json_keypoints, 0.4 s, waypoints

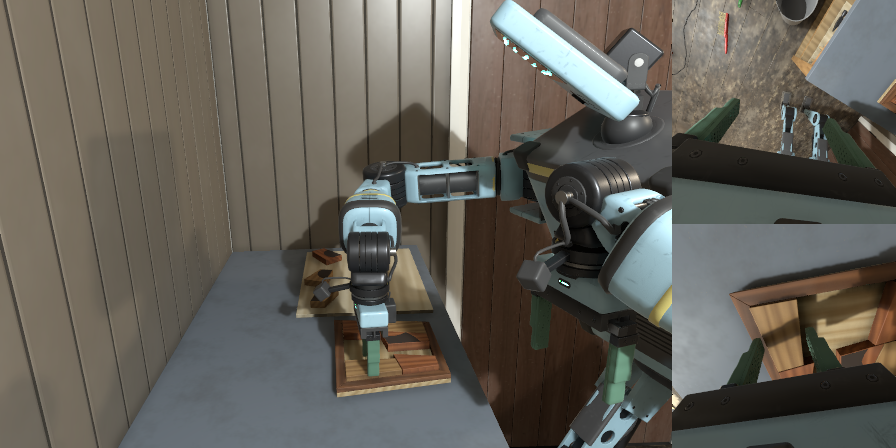R 507 -124 42, 1 -1 -100, -21 -98 0, 55. L 374 217 204, 0 0 -100, 0 -100 0, 110. Base. Camera 784 650 545, -26 -92 -28, -96 29 -4
{"right": {"points": [506.3, -123.2, 162.4, 514.9, -87.2, 42.3, 498.9, -160.6, 42.6]}, "left": {"points": [374.0, 217.5, 323.6, 374.1, 152.1, 203.8, 373.8, 282.1, 203.4]}, "base": [0.0, 0.0, 0.000]}

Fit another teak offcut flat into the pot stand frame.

{"right": {"points": [502.5, -187.9, 205.3, 507.7, -147.8, 85.1, 499.0, -229.3, 85.5]}, "left": {"points": [373.8, 217.4, 323.7, 374.0, 152.1, 203.9, 373.7, 282.1, 203.5]}, "base": [-0.1, -0.2, 0.000]}
